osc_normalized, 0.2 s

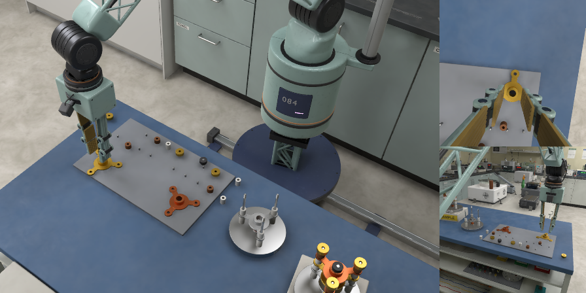R 782 -417 935, -1 0 -100, -30 -95 0, 36. Base. Camera 1555 172 1939, -65 -21 -73, -34 94 4

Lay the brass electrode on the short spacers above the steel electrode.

[-0.006, 0.002, -0.093, 0.000, 0.000, 0.000, 0.59, 0.000, 0.000, 0.000]
